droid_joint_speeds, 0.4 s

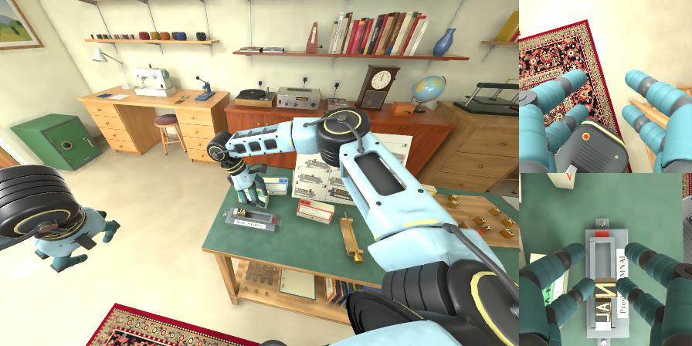R joints 105 27 -119 78 -74 101 85, 480 -230 130, -32 -36 -88, -76 65 1, 32, tips 19 -24 131, 19 24 131, -19 17 131, -19 -18 131. L joints 104 48 -94 121 -106 98 14, 477 196 220, 39 26 -88, 55 -84 0, 32, tips 19 24 131, 19 -24 131, -19 -24 131, -19 24 131. Torso joints 666. Base. Head -29 40. Camera 130 -40 580, 67 -37 -64, -48 -88 0

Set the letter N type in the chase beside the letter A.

[-0.20, -0.18, -0.02, -0.30, -0.05, -0.10, -0.07, 0.71, 0.000, 0.000, 0.000, 0.000, 0.000, 0.000, 0.000, 0.000, 0.000, 0.000, 0.000, 0.000, 0.00, 0.00, 0.00, 0.00, 0.00, 0.00, 0.00, 0.72, 0.000, 0.000, 0.000, 0.000, 0.000, 0.000, 0.000, 0.000, 0.000, 0.000, 0.000, 0.000, 0.000, 0.000, 0.000, 0.000, 0.00, 0.00]
